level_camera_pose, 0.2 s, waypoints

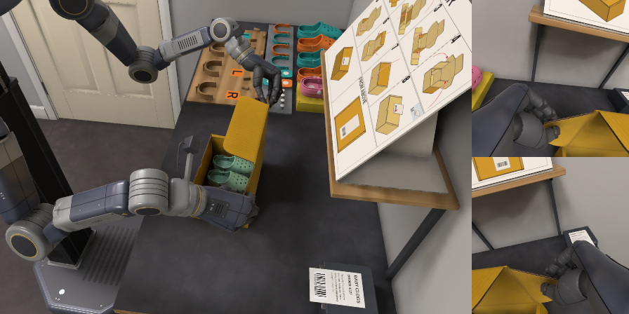R 35 636 471, 34 67 66, 88 2 -48, 1, tips 15 35 125, 21 51 125, 4 52 126, -13 54 122, -28 53 109. L 105 635 800, 6 67 -74, -100 -2 -10, 1, tips 15 -35 124, 21 -51 125, 4 -52 126, -13 -53 122, -28 -52 109. Base. Camera 1618, 2 73 68, 100 -2 0
R509659368534567566588502452001t500500500i500500500m500500500r500500500l500500500 L526659450506567426400498490001t500500500i500500500m500500500r500500500l500500500 B500500500

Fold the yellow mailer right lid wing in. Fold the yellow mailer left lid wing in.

R506659370548568556575502434000t502516495i499496497m500498498r501496498l500498500 L523659449522568430405498469000t502485495i499505497m501502498r501504498l500501500
